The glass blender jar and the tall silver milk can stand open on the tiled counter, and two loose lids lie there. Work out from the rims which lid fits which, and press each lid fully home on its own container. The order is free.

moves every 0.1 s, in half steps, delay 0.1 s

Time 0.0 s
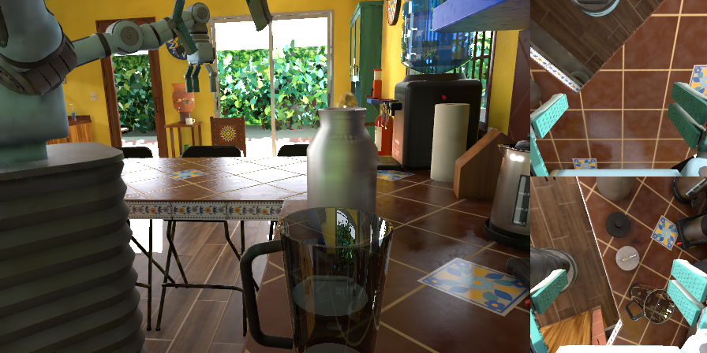C513 R486484406535590526589478460120e440455342 L449505564500600500438500579120e404467529

hold
R510510514503500505500
R527526537508502511500
R542542555513504518500
R550554567517506521500
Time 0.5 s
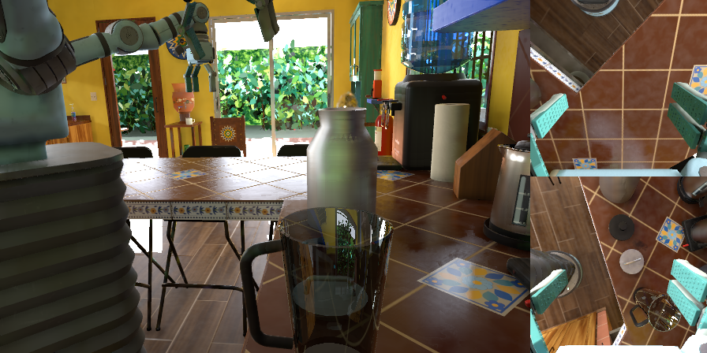C513 R489488411529591529590485459120e442453344 L449505564500600500438500579120e404467529

R554560571519508519500
R554562569520510515500
R552564567522510514500
R549564564523512510500
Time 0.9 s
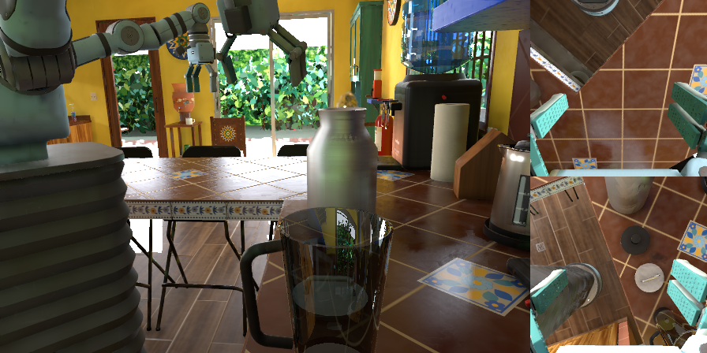C513 R501502426516591539588504453120e451446355 L449505565500600500438500579120e404466529

R549566564523512506500
R549568564524514502500
R549576560525516498500 L498500500
R548580554525520496500
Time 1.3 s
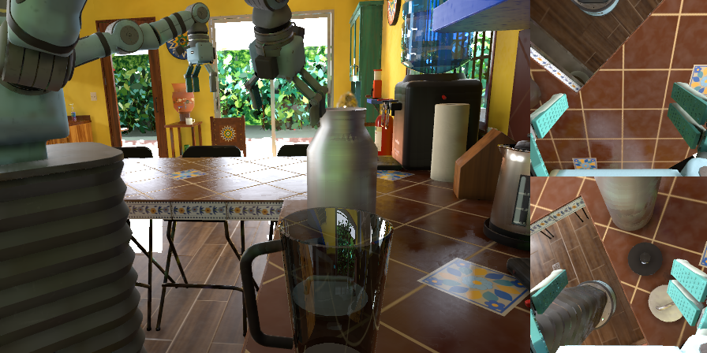C513 R511517440514585551583518447120e462444369 L449505564500600500438500579120e404466529

R545584535521526493500
R544594517516532488500
R533594499516536486500
R521588485516538486500
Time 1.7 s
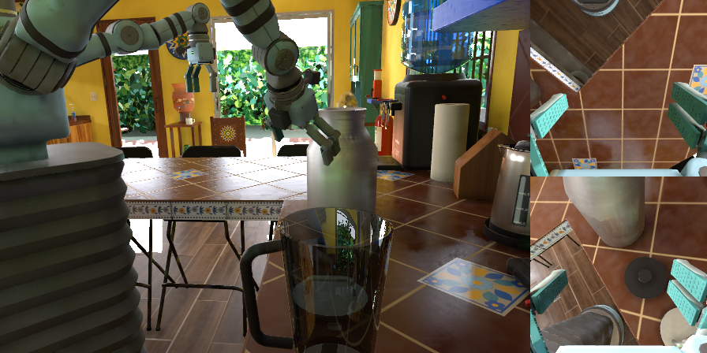C513 R519536446528577557573522435120e472450378 L449505565500600500438500579120e403466529

R507574467516542486500
R497562443512546486500
R490552421504548486500
R483544404496550489500
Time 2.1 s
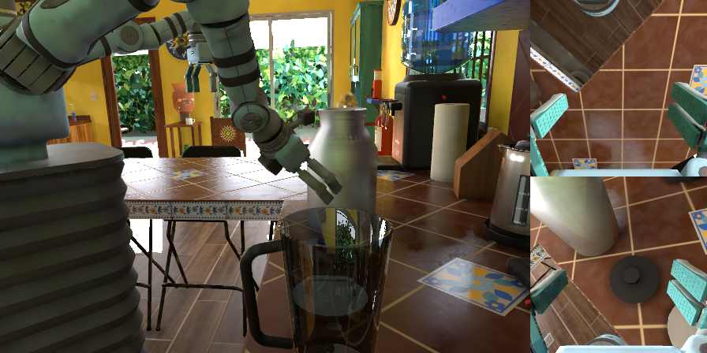C513 R521551437552567553553524418120e477463374 L449506565500600500438500579120e403466529

R476536393489550492500
R471526392485548496500
R465520399484548499500
R462516409484548501500
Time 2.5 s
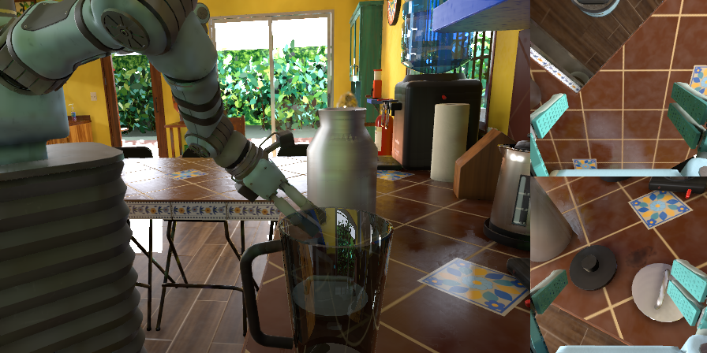C513 R516558416570567527522515404120e470479356 L449505564500600500438500579120e403466529

R469510428487544504500e507496507
R479506454493536505500e542448555
R488504476497530506500e554432579
R495502491499520504500
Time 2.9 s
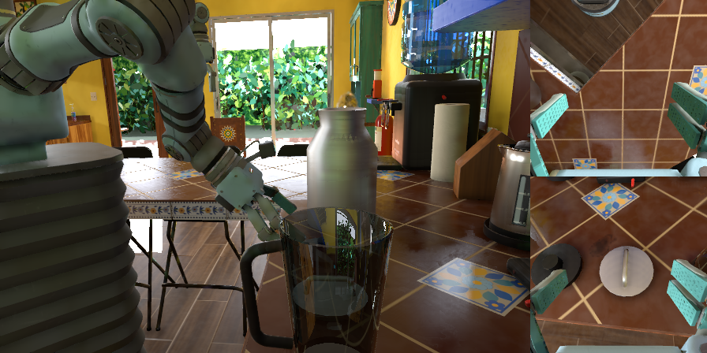C513 R510560403572569502494510401120e470482355 L449505564500600500438500579120e403466529

R498502498497512504500
R500500498498506502500
hold
hold
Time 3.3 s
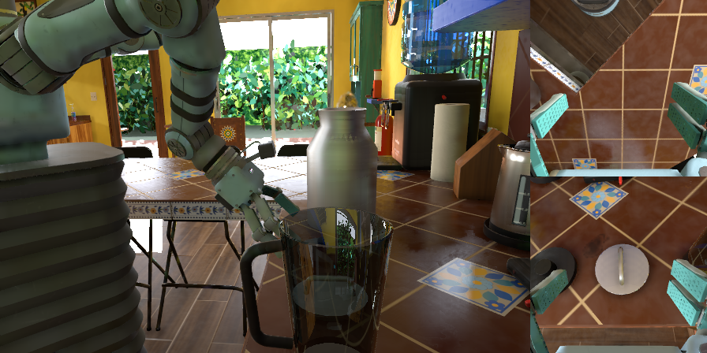C513 R510560403571570496486509401120e476474366 L449506565500600500438500579120e404466529

hold
R500498500
R507494495498502498500
R516486486499502496500
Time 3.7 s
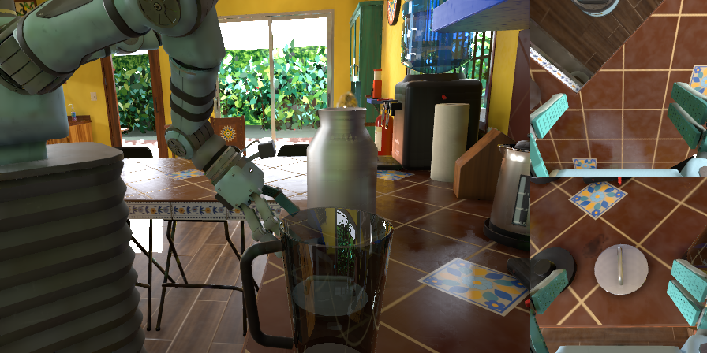C513 R510560402571570496486509401120e476474367 L449505564500600500438500579120e403466529

R526482476497504491500
R529482468498506489500
R528486466497506491500e445576424
R522494473497506495500e434602429
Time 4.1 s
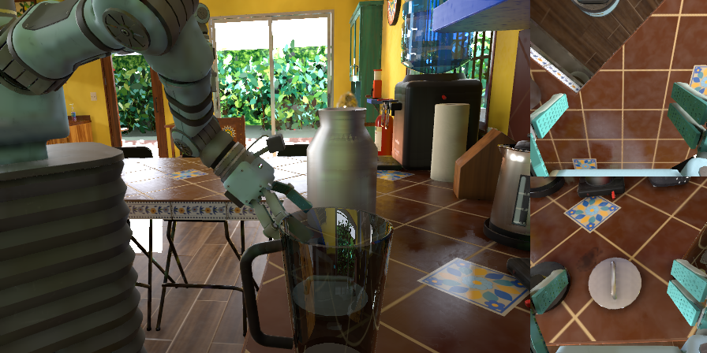C513 R515557397574566492483508402120e470479357 L449505564500600500438500579120e403466529

R517506484e437616450
R510516502500500502500e443624475
R505522519503496505500
R501522533505494505500
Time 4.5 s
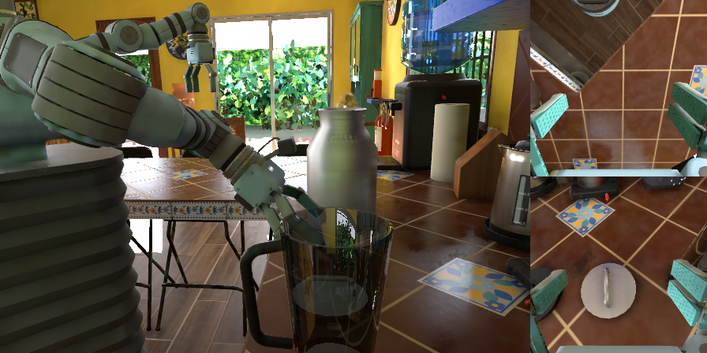C513 R519558395573568491481506402120e458502346 L449505564500600500438500579120e403466529

R498522536503492505500
R497514530504492503500
R499508518
hold
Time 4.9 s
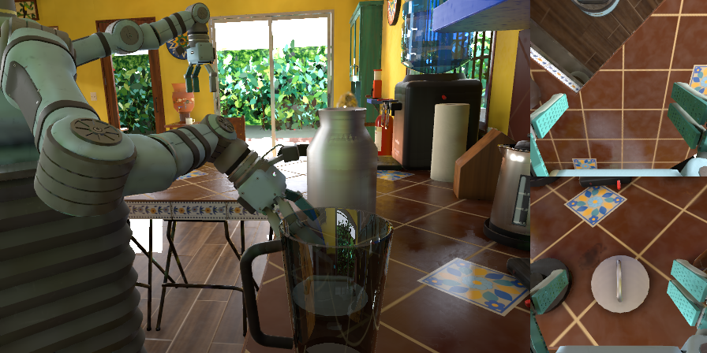C513 R519562401571571496486508401120e452520349 L449505564500600500438500579120e403466529

hold
hold
R502520500500498500460
R506544499500498500460
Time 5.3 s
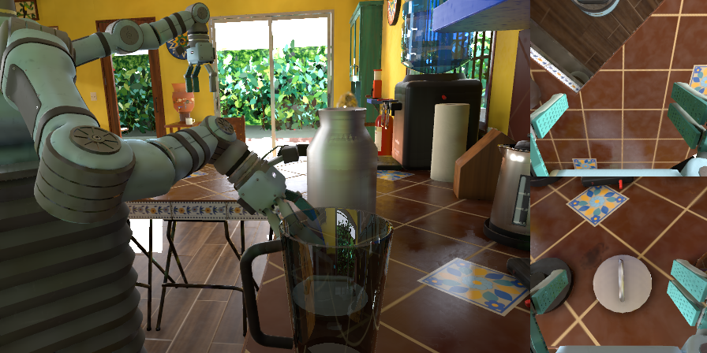C513 R519563402571570496486509401120e452522350 L449505564500600500438500579120e403466529

R508556499502498500460
R512558500502498500460
R512554500500500500460
R512548500500500500465
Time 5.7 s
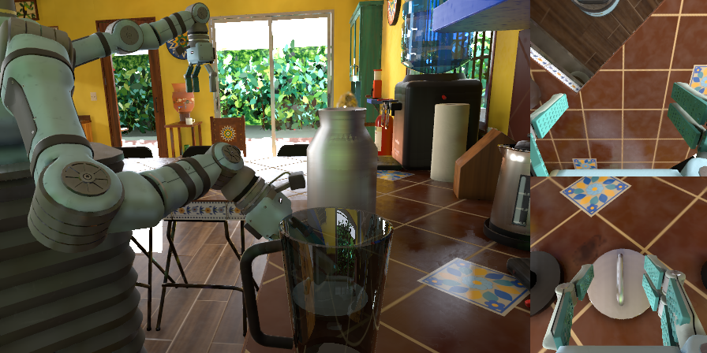C513 R521575402571571498488509401059e446532353 L449505564500600500438500579120e403466529

R510536500
R508522499
R502510500
R500504500
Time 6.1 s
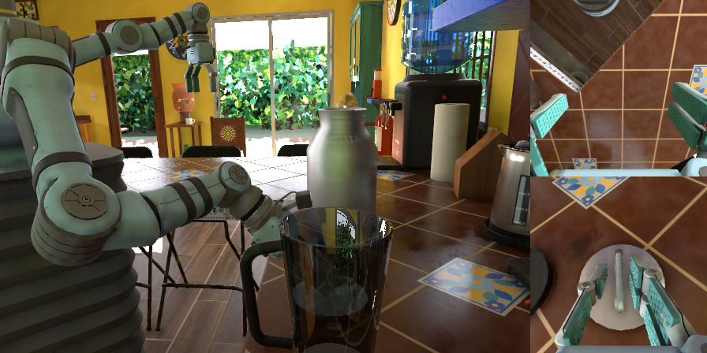C513 R524581402571571498488509401030e443538358 L449505564500600500438500579120e403466529

hold
R500500500500500500470
hold
hold
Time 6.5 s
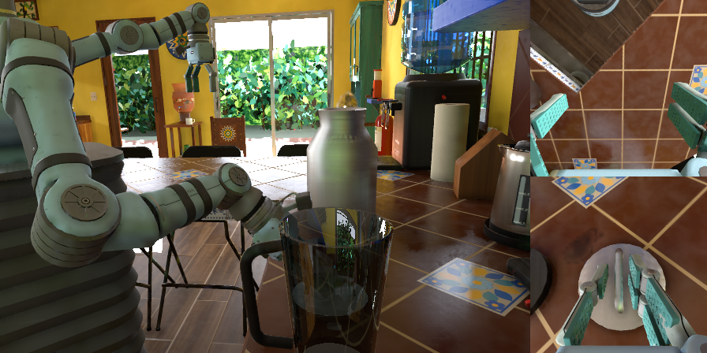C513 R524582402571571498488509401020e443539358 L449505564500600500438500579120e403466529

hold
hold
hold
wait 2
R500478500
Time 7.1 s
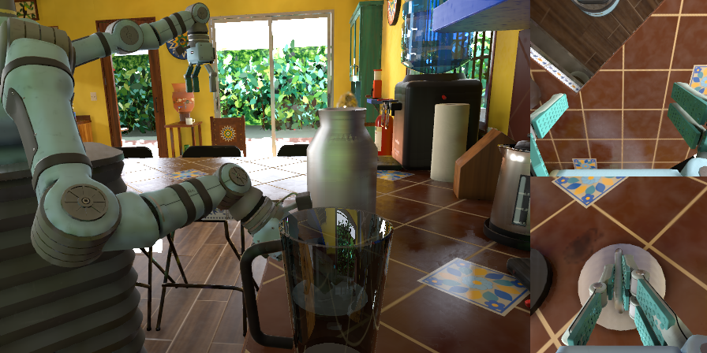C513 R524582402571571498488509401009e443539358 L449505564500600500438500579120e403466529

R502454500
R508432511500496500500
R518416525500492498500
R526406539500490498500
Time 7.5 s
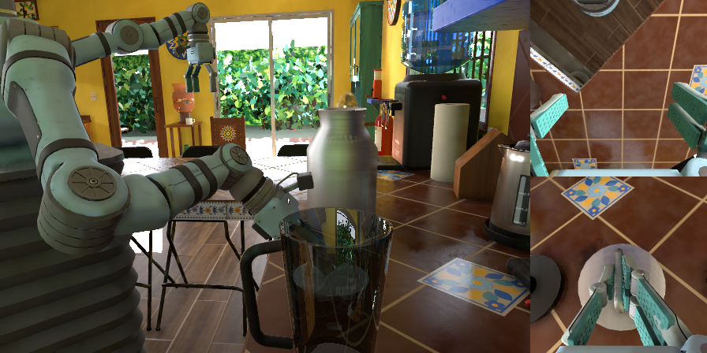C513 R525571403571571499490509401009e447533356 L449505564500600500438500579120e403466529

R531406545500488498500
R535408550500486500500
R534408552500486498500
R534410554501486496500
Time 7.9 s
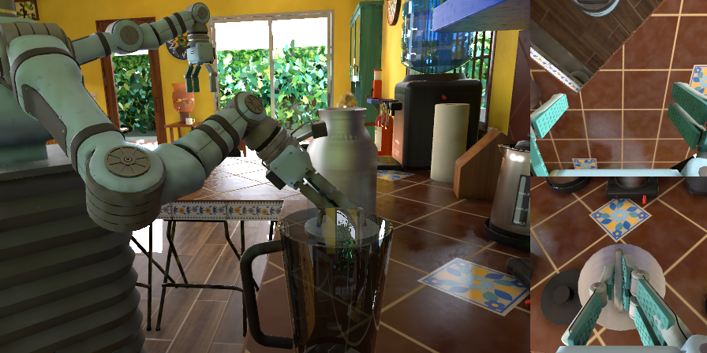C513 R531552412570572505498509400009e458529361 L449505564500600500438500579120e403466529

R533412558501486496500
R531416560500486498500
R531416562500486498500
R528418563503488496500
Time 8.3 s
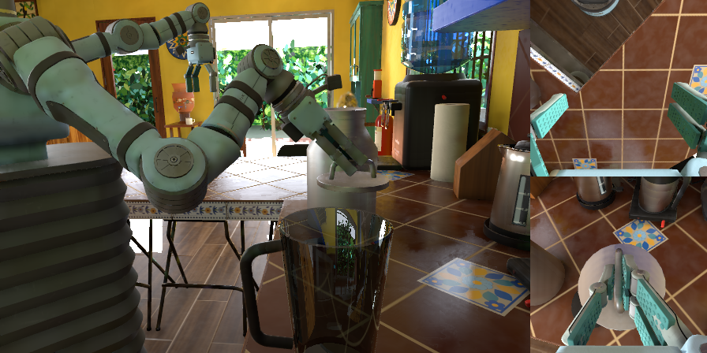C513 R538533424569572512509508401009e468530378 L449505564500600500438500579120e403466529

R528420565503488496500
R528420569501488496500
R525424571501488496500
R523428574501488496500
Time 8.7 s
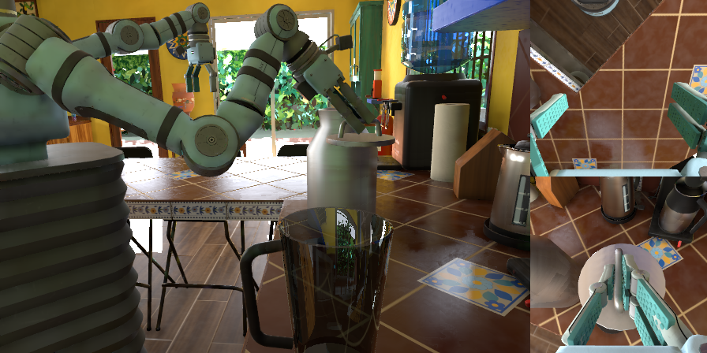C513 R545517439567572519518509402009e477524401 L449505564500600500438500579120e403466529

R522432578501490496500
R519436584501490496500
R513444585503492496500
R506458580503494496500
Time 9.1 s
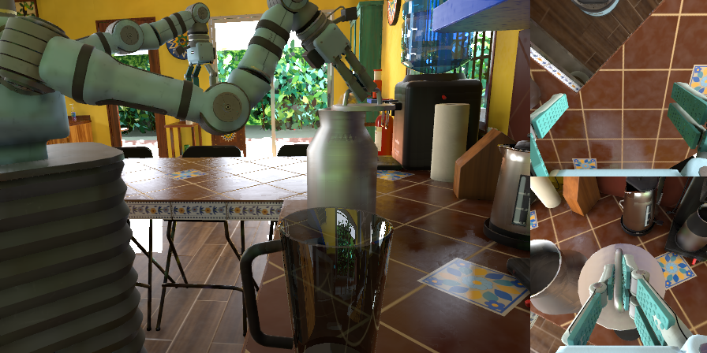C513 R549503456565572524526508404009e480511422 L449505564500600500438500579120e403466529

R501472571503496496500
R499484557
R498492540
R499498522
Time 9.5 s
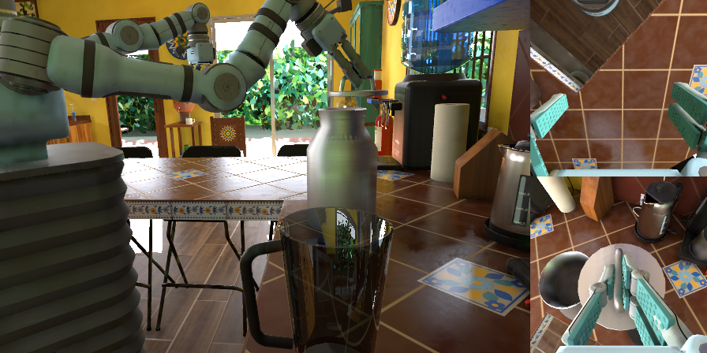C513 R549497470565571526529509405009e478502434 L449505565500600500438500579120e403466529

hold
hold
R501500496500500500500
R498500502
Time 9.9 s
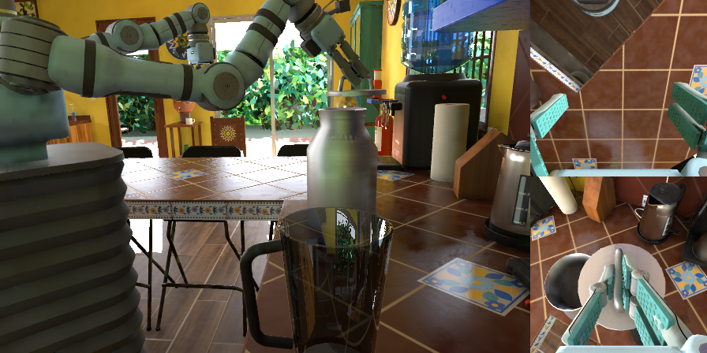C513 R549497472566570527529509405009e477502436 L449505564500600500438500579120e403466529

R495500521
R493500543
R493500560
R491500567
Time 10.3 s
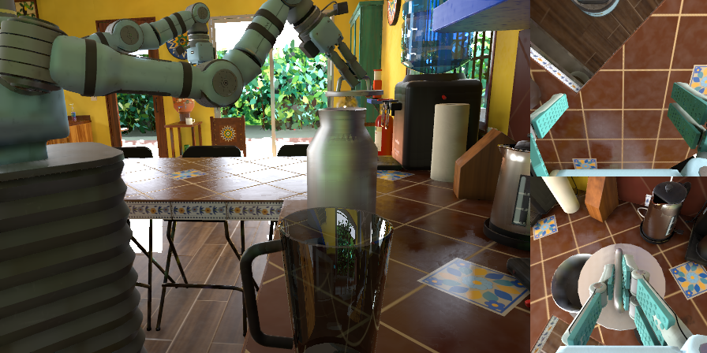C513 R549498476565571526529509405009e476500439 L449505564500600500438500579120e403466529

R489504567
R490510565
R492520553
R493528543
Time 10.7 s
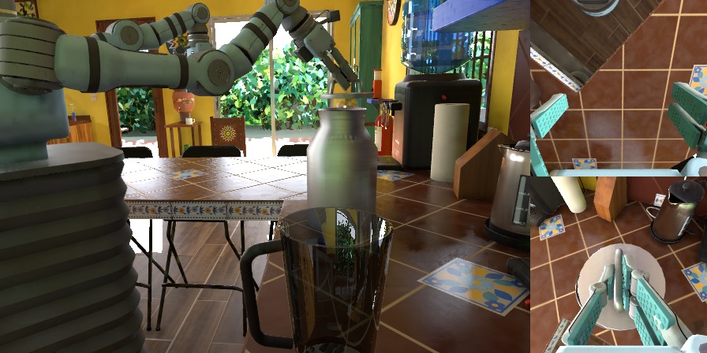C513 R547500492566571526528509405009e472495446 L449505565500600500438500579120e403466529

R494530527
R496524512
R498512502
hold
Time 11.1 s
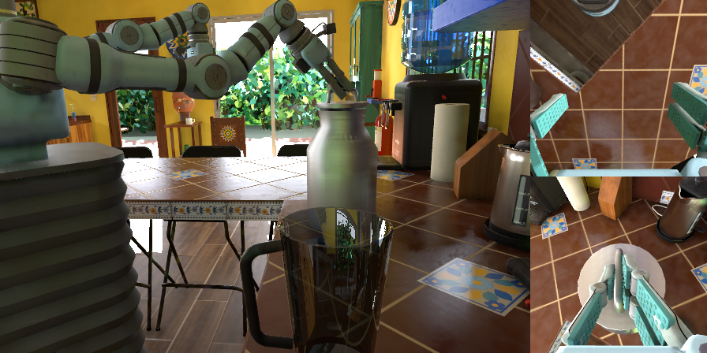C513 R546505497566570527529509405009e469496449 L449506565500600500438500579120e403466529

R498500500
hold
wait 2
R500500500
R500504502
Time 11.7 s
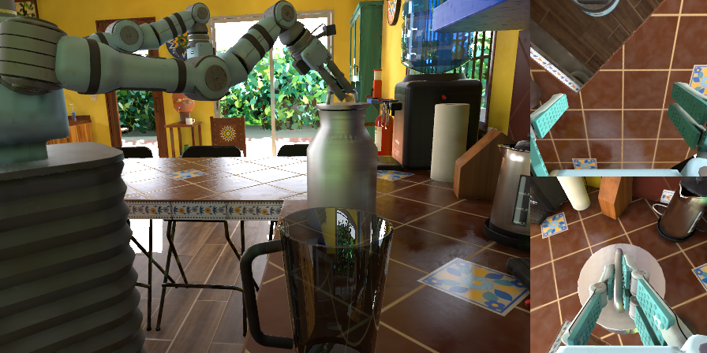C513 R546506497566570527529509405009e469497449 L449505564500600500438500579120e403466529

R500506500
R500506500
R502510500
R502516500
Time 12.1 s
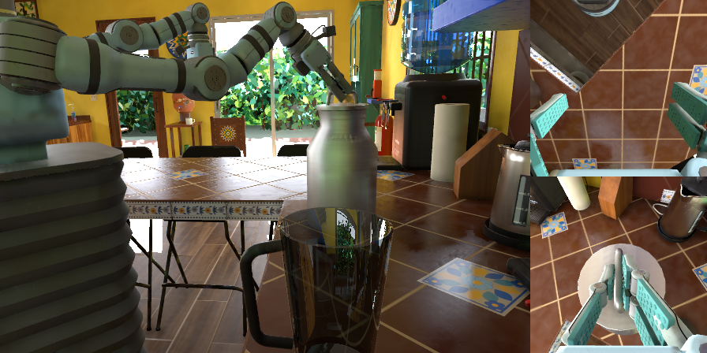C513 R546506497566570527529509405009e469497449 L449505564500600500438500579120e403466529

R502520500
R504526501
R504526501
R504526501
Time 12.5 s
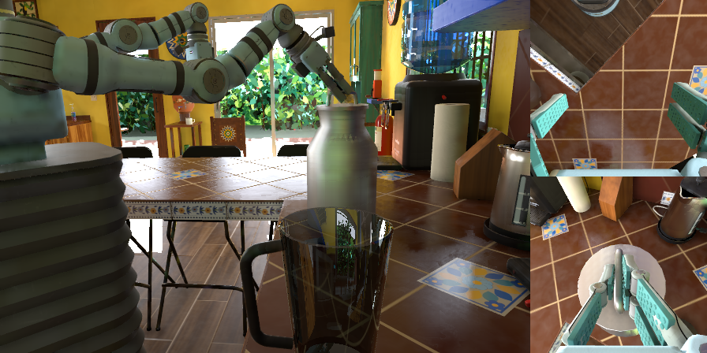C513 R546507497567569527529509405009e469499449 L448505564500600500438500579120e403466529

hold
hold
R504518501
R502512500
R500504500
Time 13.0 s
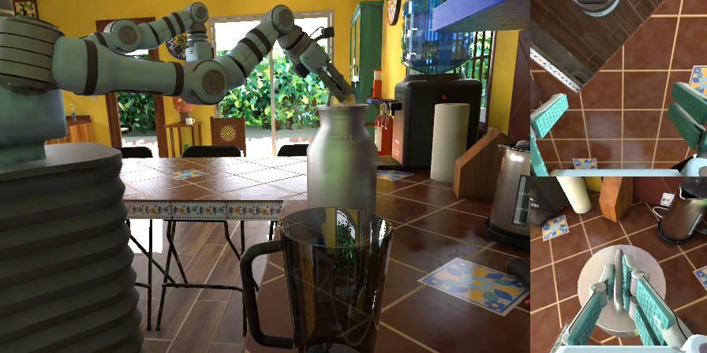C513 R546507497568568527529509405009e469499449 L448505564500600500438500579120e403466529

R498498500
hold
R498496500
hold
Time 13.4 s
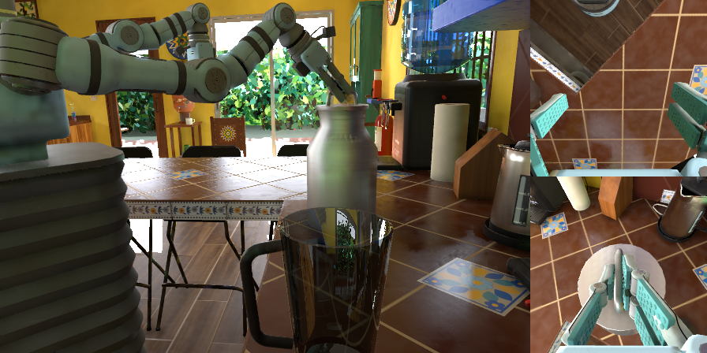C513 R546507497566570527529509405009e469498449 L449506564500600500438500579120e403466529

hold
hold
R498498500
R498500500500500500519
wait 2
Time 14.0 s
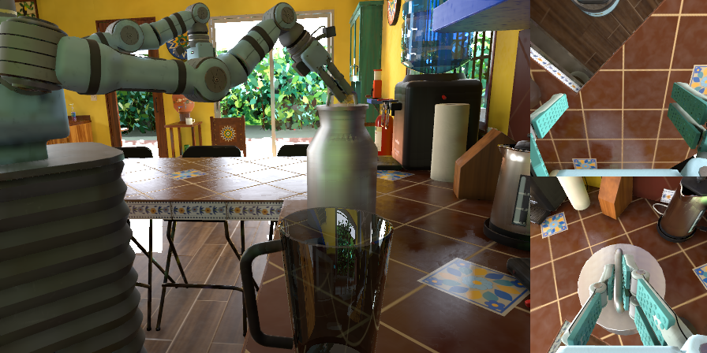C513 R546507497566570527529509405009e469498449 L449505564500600500438500579120e403466529

hold
R498496498
R485472494
R475450482500500500540
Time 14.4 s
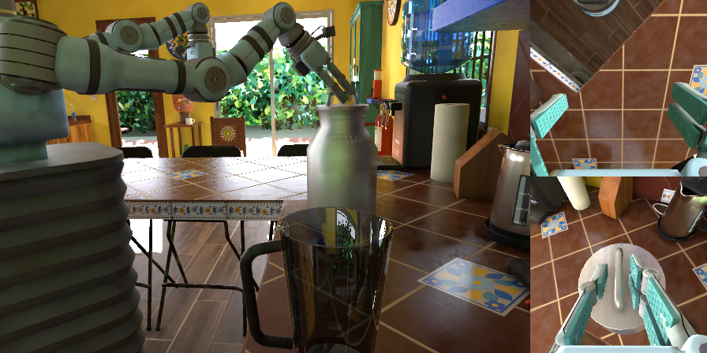C513 R546506497566570527529509405028e469498449 L449505564500600500438500579120e403466529

R487446453506502501540
R507454420510502504540
R520468400509502506540
R525482391509504506540
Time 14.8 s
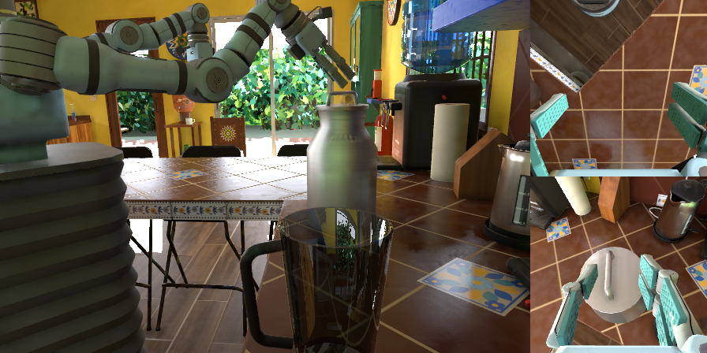C513 R543496488566569529528513405064e472499445 L448506565500600500438500579120e403466529

R522500388508504503536
R511516390
R499542405497502504500
R489566419495502505500
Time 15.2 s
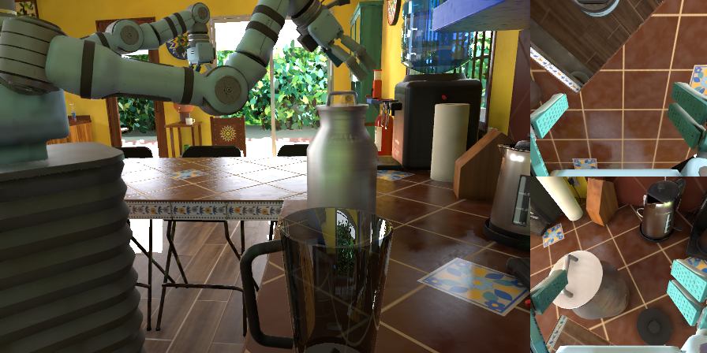C513 R547495465565568532526519405120e479505429 L449505564500600500438500579120e403466529

R483586441493502509500
R480600458490502513500
R478608474490502515500
R474612484490502515500
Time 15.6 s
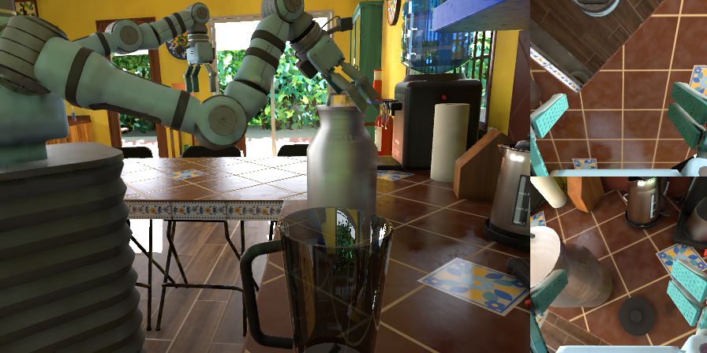C513 R544512452563572529524517404120e479518415 L449505564500600500438500579120e403466529

R471612489487504516500
R469610491487504518500
R469604491487506518500
R467602491487506518500
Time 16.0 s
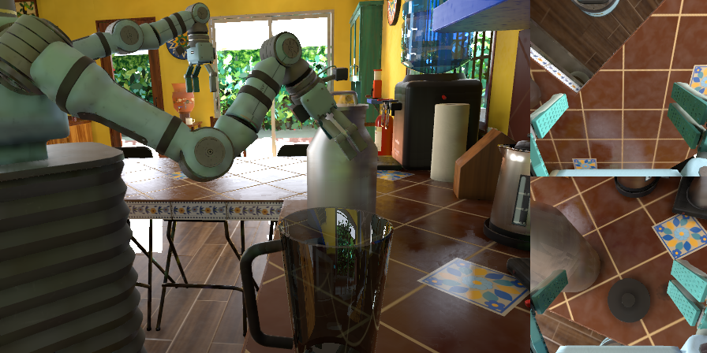C513 R539536449555581521521511403120e472530411 L449505564500600500438500579120e403466529

R467594491487506518500
R473578490487506516500
R477560492488504512500
R483542493491502509500
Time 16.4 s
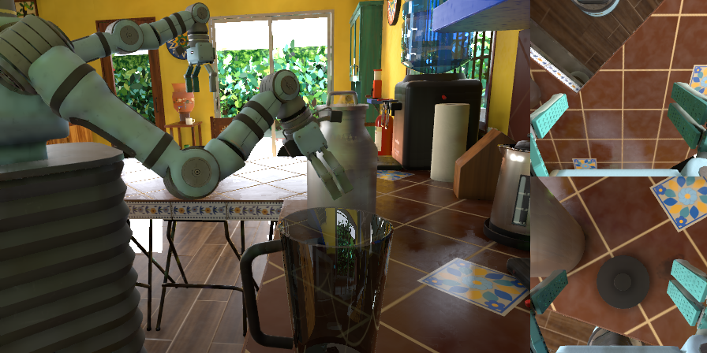C513 R532555447545588511515504401120e466538411 L449505564500600500438500579120e403466529

R488522496
hold
hold
hold
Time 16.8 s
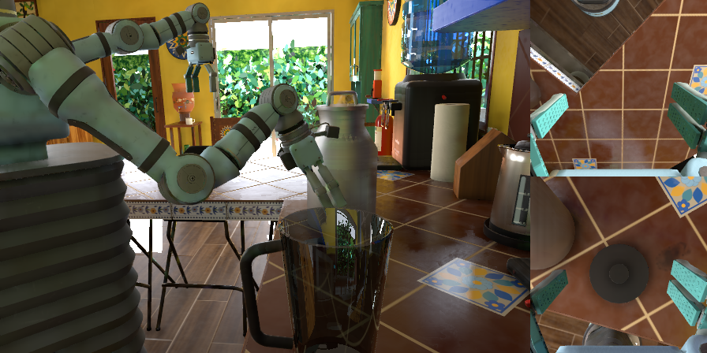C513 R530561446542590507514501401120e464540412 L449505564500600500438500579120e403466529

hold
R496522499500500500460
R494546499500500500460
R494560499500500500460
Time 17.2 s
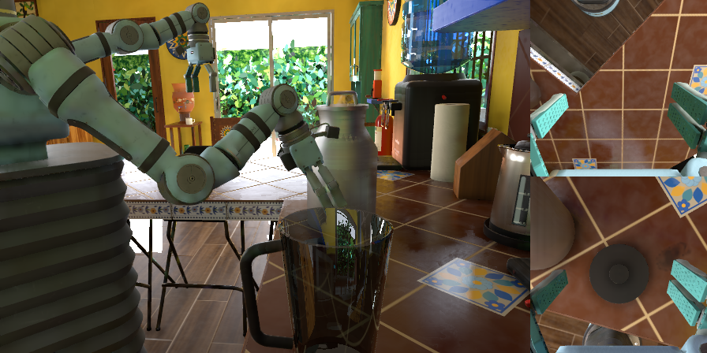C513 R530563446542590507514501401118e463541412 L449505564500600500438500579120e403466529

R496564499500500500462
R498560500
R502552500500500500500
R504538501
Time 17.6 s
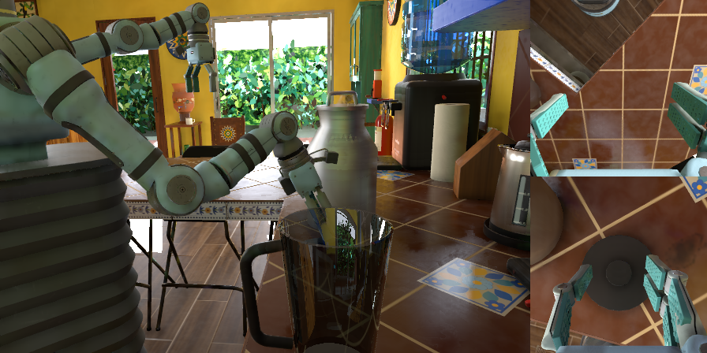C513 R529576446542591506514500401068e459545410 L449505564500600500438500579120e403466529

R504526501
R502512500
hold
hold
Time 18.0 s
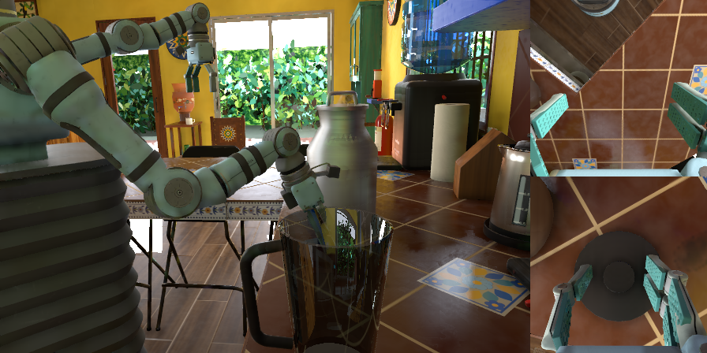C513 R530582446541591506514500401068e458545411 L449505564500600500438500579120e403466529

R498500500500500500460
R498500500500500500460
R500500500500500500460
R500500500500500500460
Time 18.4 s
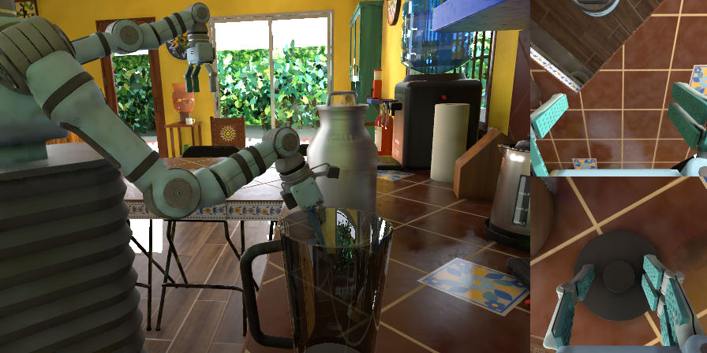C513 R530582446542591506514500401056e458545410 L449505564500600500438500579120e403466529

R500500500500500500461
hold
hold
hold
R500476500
